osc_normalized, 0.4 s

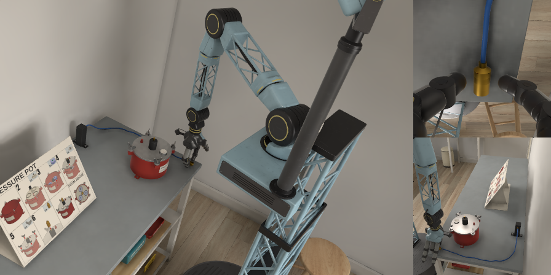R 510 -155 27, -9 -2 -100, 19 -98 0, 39, tips 0 -32 175, 30 123 159, 0 30 178, -30 124 157. Camera -314 1270 1355, 39 -72 -58, -77 -60 23

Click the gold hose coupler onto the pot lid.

[-0.003, -0.001, -0.015, 0.000, 0.000, 0.000, 0.49, 0.000, 0.000, 0.000, 0.000, 0.000, 0.000, 0.000, 0.000, 0.000, 0.000, 0.000, 0.000]
